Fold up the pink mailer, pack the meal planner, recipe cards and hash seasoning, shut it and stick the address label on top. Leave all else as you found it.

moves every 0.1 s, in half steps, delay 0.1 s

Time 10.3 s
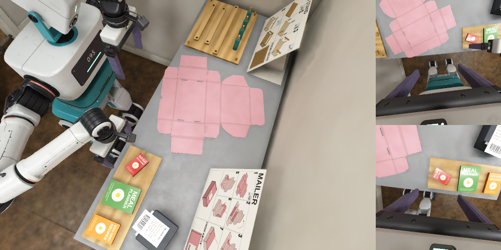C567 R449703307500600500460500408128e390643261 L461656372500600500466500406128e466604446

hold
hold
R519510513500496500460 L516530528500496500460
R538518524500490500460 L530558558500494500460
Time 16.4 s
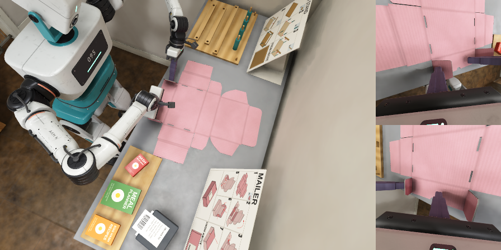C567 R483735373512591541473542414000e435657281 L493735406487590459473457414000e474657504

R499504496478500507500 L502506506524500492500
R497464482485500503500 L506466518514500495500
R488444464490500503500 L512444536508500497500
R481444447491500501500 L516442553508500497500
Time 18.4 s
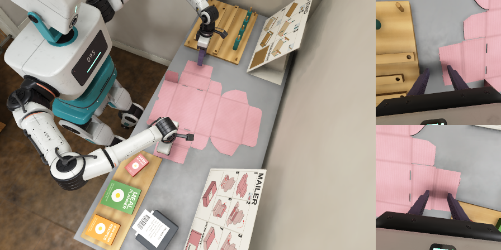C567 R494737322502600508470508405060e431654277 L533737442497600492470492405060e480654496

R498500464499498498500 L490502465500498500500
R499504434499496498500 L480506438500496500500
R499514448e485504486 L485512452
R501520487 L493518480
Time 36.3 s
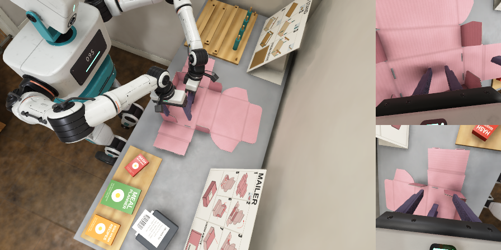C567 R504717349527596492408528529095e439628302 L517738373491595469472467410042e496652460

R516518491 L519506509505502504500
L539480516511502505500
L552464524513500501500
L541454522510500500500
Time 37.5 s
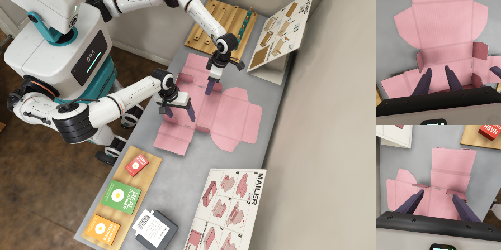C567 R508719348528596492409529529095e440629303 L539719387488599489471486405044e496647448

L548498539504500499500
L546502536504500499486
L534524527
L520550517502500499476
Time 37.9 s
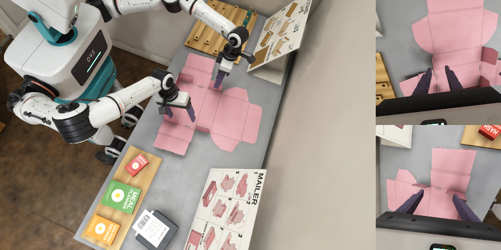C567 R508719348528596491409529528095e440629303 L550718395488599492471489405044e496650444

L508562507
L499558498
L495536496500500500500
L499512498
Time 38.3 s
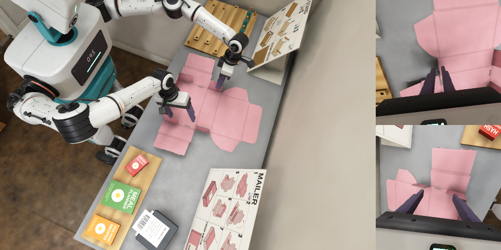C567 R508719348528596491409529528095e440629303 L552730397488599493471490405020e497656443

hold
L502502499500500500480
hold
hold
L500500500
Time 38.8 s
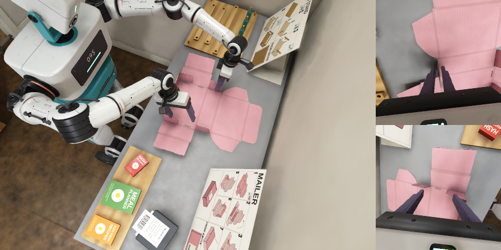C567 R508719348528596492409529528095e440629303 L552731397488599493471490405020e498657443

hold
hold
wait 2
Le501520509
Le503528510
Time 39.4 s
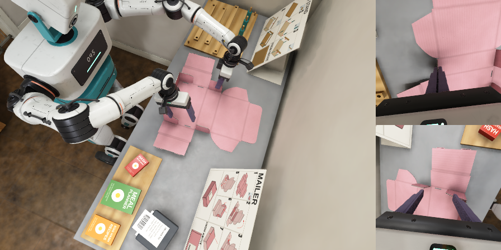C567 R508719348528596491409529528095e440629303 L552731397488599493471490405002e498657444

Le503530508
Le502532506
Le501530504
Le501528504
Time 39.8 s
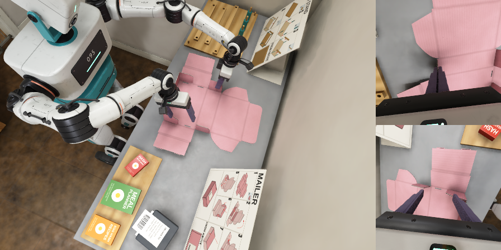C567 R508719348528596492409529529095e440629303 L552731397488599493471490405002e498663445

Re501500502 Le500528500
Le498536497
Le498534494
Le499528491
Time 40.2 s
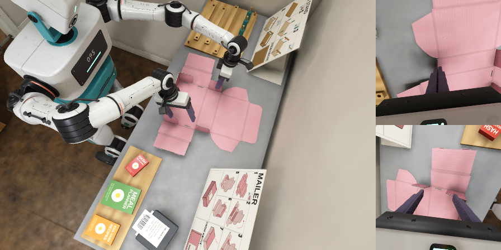C567 R508719348528596492409529529095e440629303 L552731397488599493471490405002e498670445

Le497526492
Le496526491
Le496524488
Le495524486
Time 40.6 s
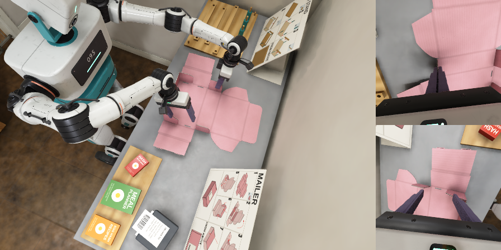C567 R508719348528596492409529528095e440629303 L552731397488599493471489405002e498676443

Le494526482
L500500500497500492500
L497494502493500480500
L494490505490500473500e488544585
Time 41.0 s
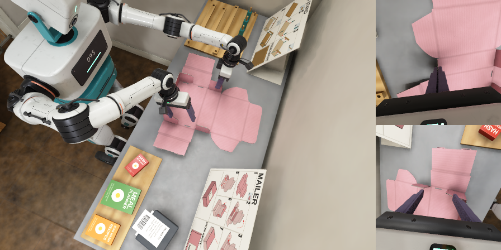C567 R508719348528596492409529529095e440629303 L551731397490599492471490405002e497682442

L492490506488500469500e483538592
L489490505486500468500e477534591
L488490507485500466500e473534584
L486492505487500465500
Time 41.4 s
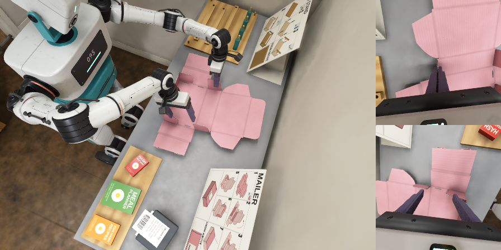C567 R508719348528596492409529529095e440629303 L549729398512598483468488406002e493691460

L486494505487502465500
L486494505485502466500
L486496505485502466500
L485496503487502465500
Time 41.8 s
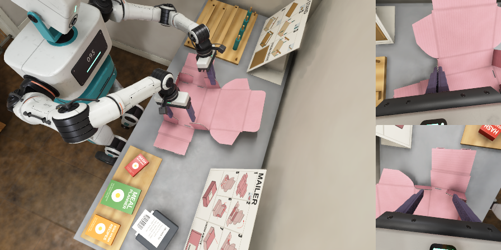C567 R508719348528596492409529529095e440629303 L546727399537589473464487407003e486697476

L484498505487502465500
L484500505488504467500
L482502506488504467500
L482504506489502468500e447518549
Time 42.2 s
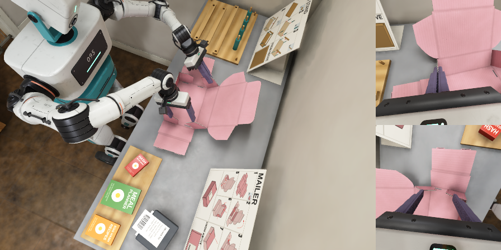C567 R508719348528596492409529528095e440629303 L543725401558573464460488409002e476700490

L482506506489502468500e444524539
L481502494489506471500e443538524
L482498476492510479500e438582483
R499512498500500500500 L488498484495508486500e417622447
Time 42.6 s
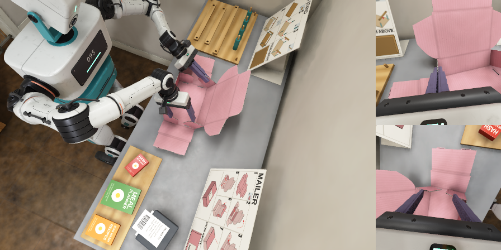C567 R508719348528596491409529528095e440629303 L539725402574552458455491411002e464706499

L495502504495502489500e392634420
L495500504493502488500e380628387
L497504510495498486500e375610356
R503514498501500504500 L499512516e400568380
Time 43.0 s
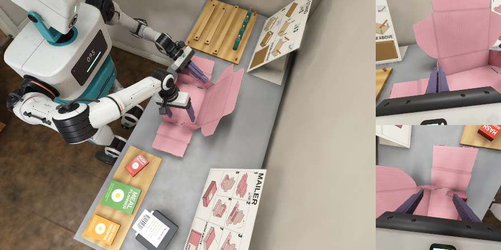C567 R507719348527596492408528528096e440629303 L537725400577543453451493413002e443732482

R503520498503500515500 L502512513498496497500e450526442
R504524499505500521500 L505506506500496497500
R503526500507500522500 L505504504502496499524
R500522500505500516500 L506504501502498499500
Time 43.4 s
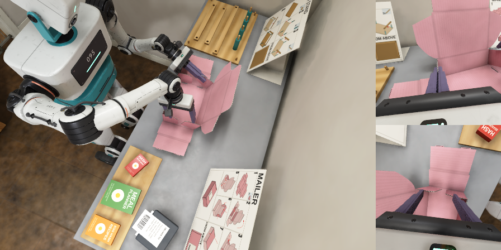C567 R508720348516599495406517529096e443633303 L536726402579540453452492413003e430741467

hold
R500516500
hold
R497516500500500503500
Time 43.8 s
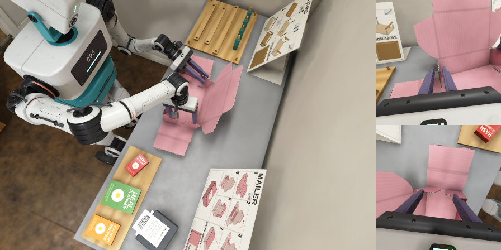C567 R508721348510600497405510530097e445636304 L537726403579540454453493412027e431741467

R497516500500500503490
R494516502
R490518503501500504482
R487520502503500508500 L490498500503500508500
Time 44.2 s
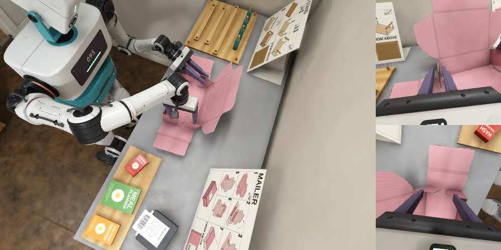C567 R508721348509600497405510530097e445636305 L537726403579540454453493412026e430741467

R490520503503500508489 L474490502506498518500e536494501
R490520503503500510500 L473486490508498521500e577470545
R490520503503500510500 L482498486510496520500e606438591
R491520501503500510500 L490512490510494520500e594442565
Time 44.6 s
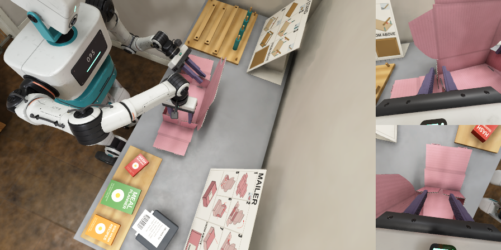C567 R506722348505600499405505530072e445638304 L532724402575549457454492411026e439739470

R491522501503500510500 L489514485509494523500e575464507
L487512475511494525500e574474473
L491496481514492527500e590462461
L495470496517492530500e608438461
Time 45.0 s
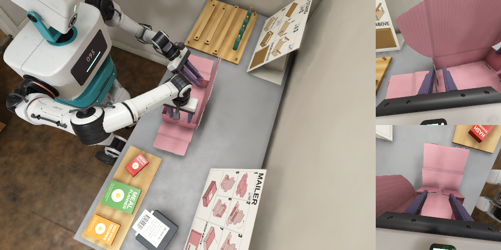C567 R505722349501600500405501530071e446639305 L529726398569564465461492408027e457729475

L501456514518492531474e605420470
R497522500 L502458530518494534500e587416486
L509474553513496535500e557418520
L515494578507500537500e526424563
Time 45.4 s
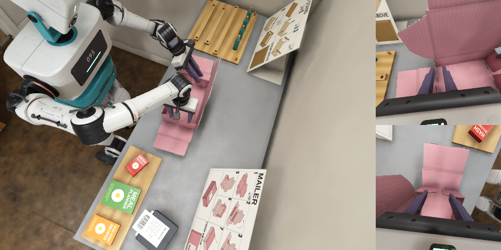C567 R505722349501600500405501530071e446639305 L529718401553582479468496405026e479714469

R497522500500498503500 L520508595506502538500e505426585
L520510599504502539500e497424584
L519512597503502538500e490428574
L516520600504502536500e488434558
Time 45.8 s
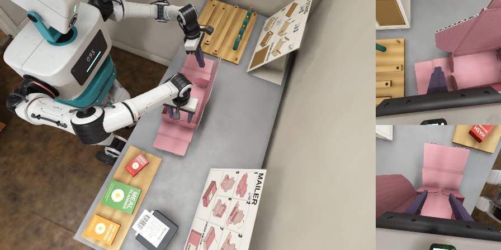C567 R505722349501600500404501530071e446639305 L532718421528595483469492405000e482697485

L510530599504502536500e487442547
L508540596505502534500e487452537
L504536574503502525500e491472521
L503518535e498490507
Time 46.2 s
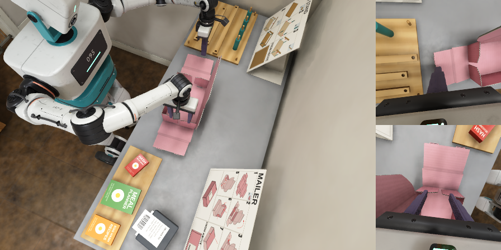C567 R505722349501600500404501529071e446639305 L534724442501599486471487405000e479684496

Le500494503
hold
hold
hold
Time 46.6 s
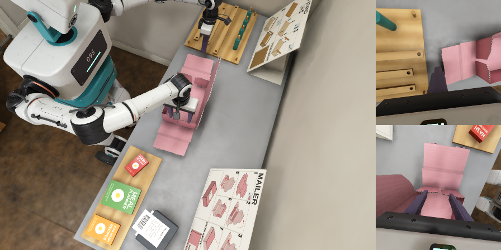C567 R505722349501600500404501529071e446639305 L534726447496599486471486405000e479682497

hold
hold
L503504498
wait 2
L503502498
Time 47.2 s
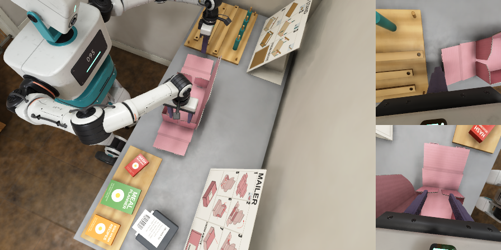C567 R505722349501600500404501529071e446639305 L535726447496599486471486405000e479682497

hold
hold
L493536498501498502500
L487564492
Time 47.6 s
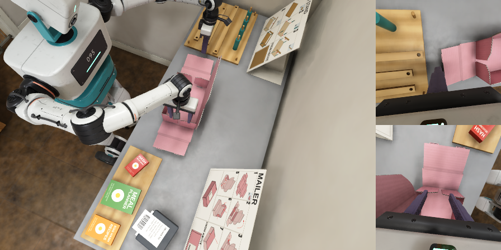C567 R505722349501600500404501529071e446639305 L535727446496599486471486405000e479682497

L487538482496498501500
L491490474491498501500
L493456470486500505500
L491442464482500506520
